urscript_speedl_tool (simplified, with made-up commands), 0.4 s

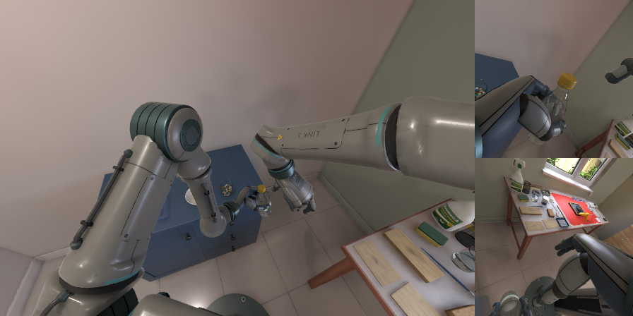R 164 440 266, -2 99 14, 82 10 -57, 93, tips 17 -9 123, 21 105 118, 6 99 124, -8 31 77, -17 31 68. L 109 552 332, 94 34 1, 1 0 -100, 37, tips 15 -20 122, 21 -72 123, 4 -72 123, -13 -73 119, -28 -70 108. Camera 725, 0 71 71, 100 0 0

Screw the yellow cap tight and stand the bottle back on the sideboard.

right: speedl(in_tool([0.000, 0.052, -0.029, 0.30, 0.33, 0.00]), a=5)
right: rq_move(2)
right: set_thumb([-0.003, 0.000, -0.002])
right: set_index([0.005, -0.004, 0.000])
right: set_middle([0.000, 0.007, -0.001])
right: set_ring([0.000, 0.000, 0.000])
right: set_little([-0.001, 0.002, 0.005])
left: speedl(in_tool([-0.019, -0.173, -0.140, 0.28, -0.11, -0.10]), a=5)
left: rq_move(193)
left: set_thumb([0.000, 0.000, 0.000])
left: set_index([0.000, 0.000, 0.000])
left: set_middle([0.000, 0.000, 0.000])
left: set_ring([0.000, 0.000, 0.000])
left: set_little([0.000, 0.000, 0.000])
